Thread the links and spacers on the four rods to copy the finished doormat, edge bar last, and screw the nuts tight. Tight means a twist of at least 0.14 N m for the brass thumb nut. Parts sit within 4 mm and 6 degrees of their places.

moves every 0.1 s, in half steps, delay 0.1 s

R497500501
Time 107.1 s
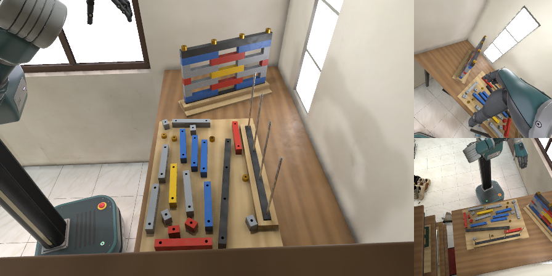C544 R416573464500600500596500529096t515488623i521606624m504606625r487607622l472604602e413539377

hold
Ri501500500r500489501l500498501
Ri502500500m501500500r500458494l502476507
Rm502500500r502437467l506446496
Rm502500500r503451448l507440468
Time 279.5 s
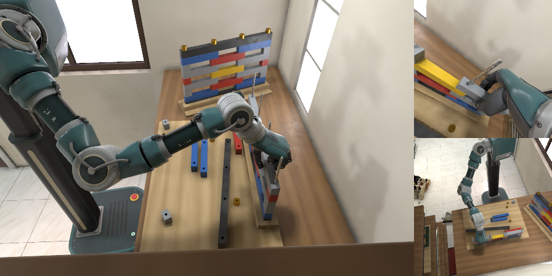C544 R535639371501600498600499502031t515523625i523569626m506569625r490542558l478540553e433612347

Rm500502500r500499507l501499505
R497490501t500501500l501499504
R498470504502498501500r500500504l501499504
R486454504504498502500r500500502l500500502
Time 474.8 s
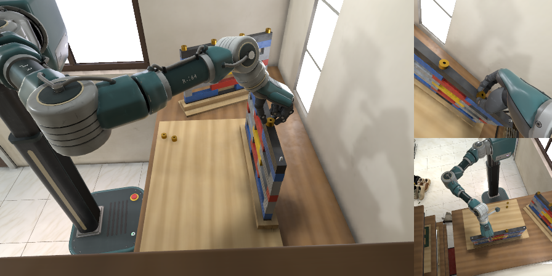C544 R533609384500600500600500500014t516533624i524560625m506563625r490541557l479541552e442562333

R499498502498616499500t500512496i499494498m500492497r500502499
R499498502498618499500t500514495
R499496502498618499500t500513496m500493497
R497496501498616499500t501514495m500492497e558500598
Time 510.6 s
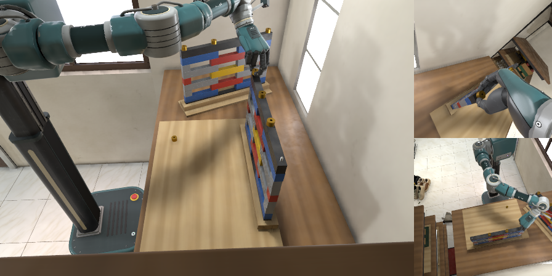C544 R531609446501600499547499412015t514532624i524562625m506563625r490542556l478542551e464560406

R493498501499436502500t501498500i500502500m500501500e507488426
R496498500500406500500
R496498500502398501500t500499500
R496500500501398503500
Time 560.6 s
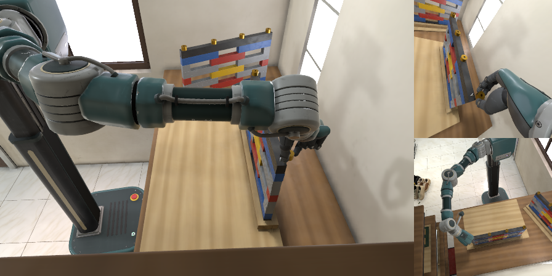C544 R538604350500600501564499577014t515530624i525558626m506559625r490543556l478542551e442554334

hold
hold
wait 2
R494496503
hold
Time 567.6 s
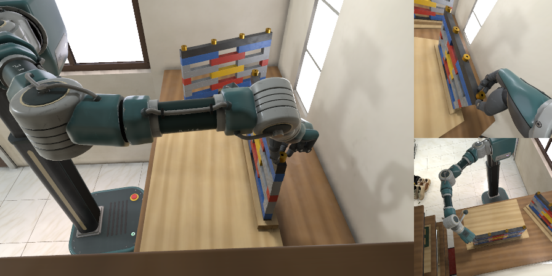C544 R535609353501600501566499575019t515529624i524563625m506563625r490540562l478540556e438561330

R495496502498504499500i499500500m500500499
R497498501498524499500t501508498i499498499m500497498r500501498l500500498
R497498501498554499500t501513496i499495498m500494497r500500497l501500497
R495498502500578500500t501513496m500493498
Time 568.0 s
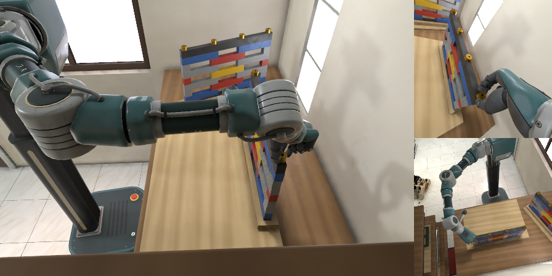C544 R535609352501600500574499568016t515531624i523561625m506563625r490540564l479539558e435561327

R496498503501586498500t501510497r500500497l501501497
R498498504499586497500t501511497i499494499
R498498504498586499500t502513496i499493498m499491497r500500497l500500498
R496498503500588500500t502514496r500501497l500500498e511498509
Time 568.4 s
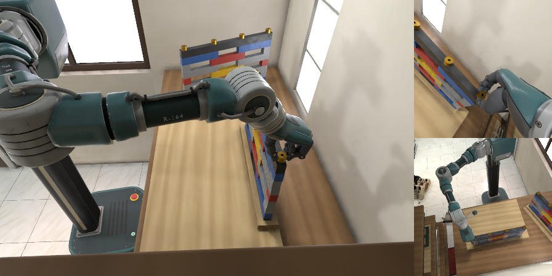C544 R534609353501600500599499515014t515532624i524560625m506562625r490540561l479540555e431558323

R498498504500592500500l500500498
R498498504500600500500r500501497l500501498
R498498504498606499500t501515495r500501498l500501498
R498498504498610499500
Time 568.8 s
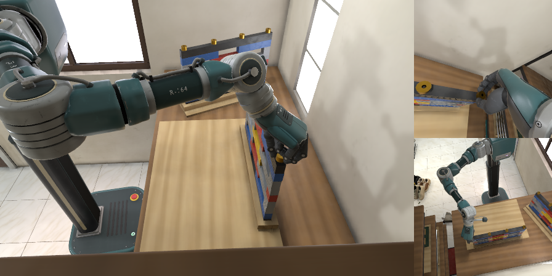C544 R534609353501600500587500450014t515532624i524560625m506561625r490541557l478540552e438557330

R498498504498610499500
R498498504499610502500r500501499l500501499e571494591
R496498503499608502500
R496498503499600502500
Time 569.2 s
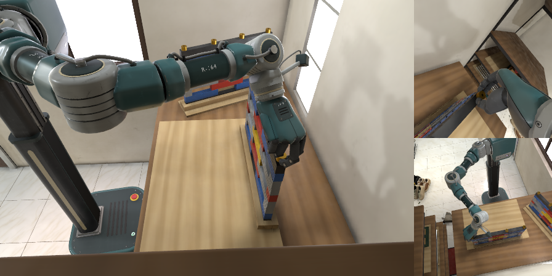C544 R535609353500600499527499404014t515532624i524560625m506562625r490542556l478541551e452556346

R496498503500592500500
R495498504500572500500t501508498i499496499m500495498
R493498505500540500500t500501500i500499500m500499500
R494496503500500500500t500499500i500501500m500501500
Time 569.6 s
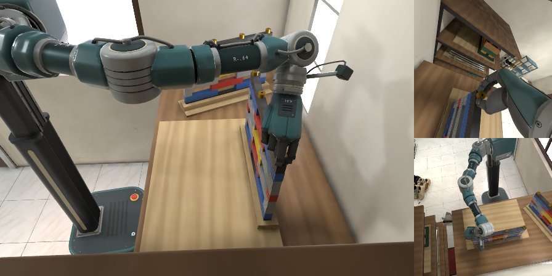C544 R535609353500600499469499405014t515532624i524561625m506562625r490542556l478542551e460559363

R494498503500460500500t500498500i500501500m500501500e480490453
R494498503500432500500t500498500i500501500m500502500
R495498502502412501500t500498500i500501500m500502500
R496498503502400501500t500499500i500500499e442492406
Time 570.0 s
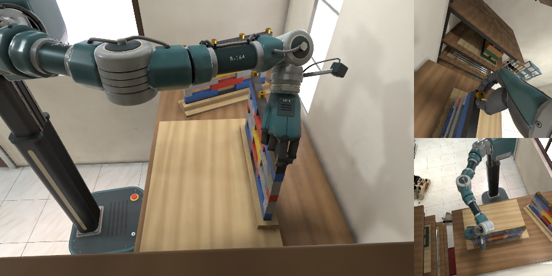C544 R535609353500600499500499400019t515530624i524564626m506564626r490542556l478542551e453557349

R496498503502392501500i499500499
R495500502500388500500
R496498503500388500500e431506423
R496498503502388501500i500499500
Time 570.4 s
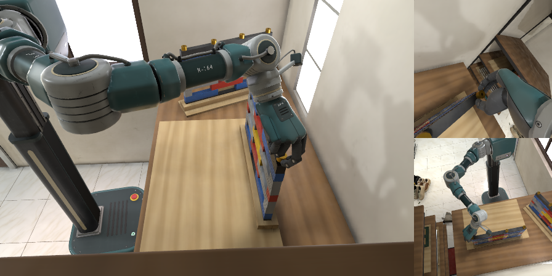C544 R534609353500600499570499428021t515529624i524564625m506565626r490542556l478542551e440557331

R497498501502394501500
R496498500503402499500
R497496501503410499500
R498498499503414499500
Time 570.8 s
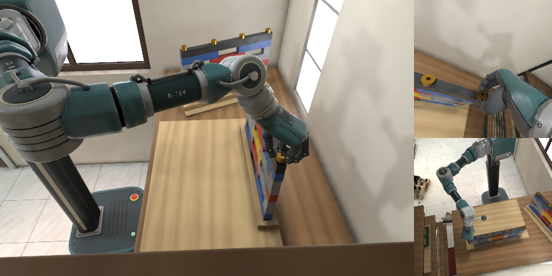C544 R534609353500600499600500493021t515529624i524564625m506566626r490542556l478542551e431559324

R498498499503416499500m500499499e504510505
R498498499503416499500
R499496502501414498500i500501500m500500499r500499502l500499501
R498498504501416498500m500501500
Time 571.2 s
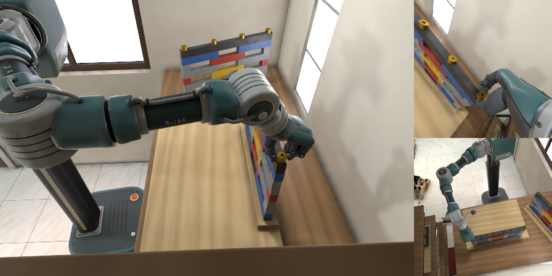C544 R534608352500600500586499551020t515529624i524564625m506565625r490542556l478542551e434561326

R498498504501442498500l500500501e542530539
R496498503500474500500t500499500i500501500r500500503l501500503
Rr500500504
Rl500500503
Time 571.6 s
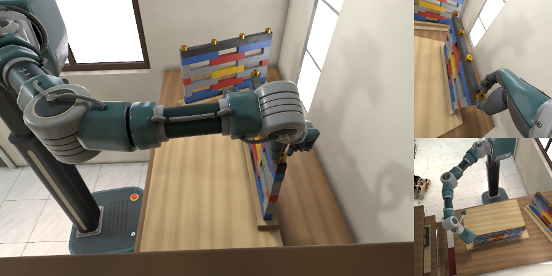C544 R535609353501600501564499577022t515528624i524565625m506566625r490541559l478541553e439565330

Rr500500503l500500502
Rm501500500
R499500502r500500502l500500502
Rr500500502
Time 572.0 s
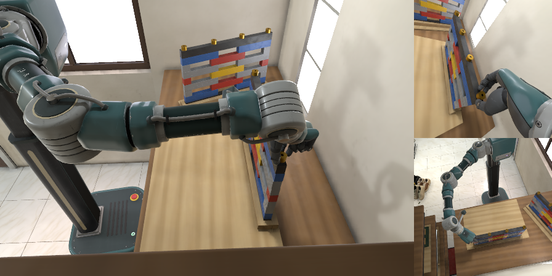C544 R534608352501600501564499577022t515528624i524565625m506566625r490541563l478541556e439565330

hold
Rr500499501l500500501
Rr500499501
Rr500499501l501498502
hold
Rl501499501
Rt500504500i500496500m500496500
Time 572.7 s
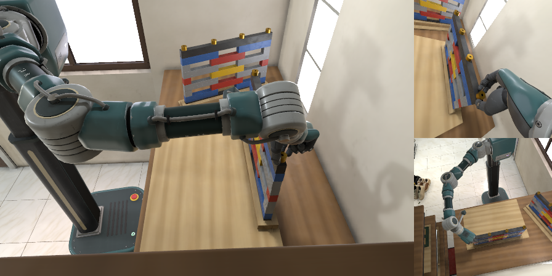C544 R535609352501600501564499576022t515528624i524565625m507566625r490540566l479539559e439565330

R496498503500502500500
R496498503500504500500i500496500m500496500
R496498503500506500500i500501500m500499500
R497498501500520500500t501508497i499498499m499497498r500500498l500500498
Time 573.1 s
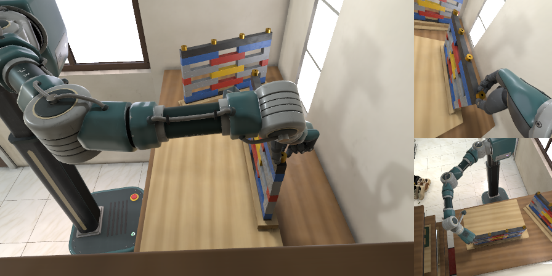C544 R535609352501600501566499575017t515530624i524562625m507563625r490540566l479539559e439565330

R497498501498552499500t501515495i499495498m499494497r500500497
R496498503498578499500t502515495i499494498m499493497r500500497l501500497
R495498504499586497500i499493498r500500497
R496498503501588498500r500500497l501501498
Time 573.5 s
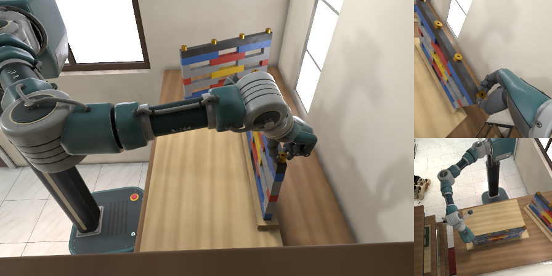C544 R534609352501600500593500537014t515533623i524562625m506562625r490540562l479539556e432563324

R498498504501590498500r500500497l500500498
R498498504500592500500r500500497l500500498
R498498504498594499500
R498496504498602499500t501514496i499493498m500493497r500501498l500501498
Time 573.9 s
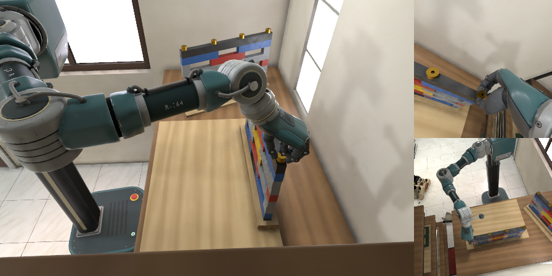C544 R534609353501600500597499474014t515533623i524561625m506562624r491540559l479540554e433562325

R498496504498606499500
R499498502500610500500
R499498502500610500500r499501499l500501498
R499498502499610502500e573496591
